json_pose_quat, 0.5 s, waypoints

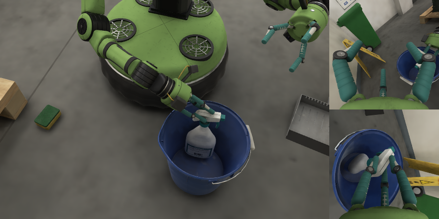R 431 266 308, -5 83 -56, -4 56 83, 29. L 371 415 563, 93 -37 -7, -37 -93 -7, 102. Camera 946 279 1083, -53 -15 -84, -29 96 1
{"right": {"position": [0.431, 0.266, 0.308], "rotation": [0.011, 0.027, -0.883, -0.469], "gripper": 0.029}, "left": {"position": [0.371, 0.415, 0.563], "rotation": [0.104, 0.714, -0.160, 0.673], "gripper": 0.102}}

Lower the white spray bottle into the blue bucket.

{"right": {"position": [0.430, 0.265, 0.267], "rotation": [0.015, 0.025, -0.883, -0.468], "gripper": 0.000}, "left": {"position": [0.371, 0.415, 0.564], "rotation": [0.104, 0.714, -0.160, 0.674]}}
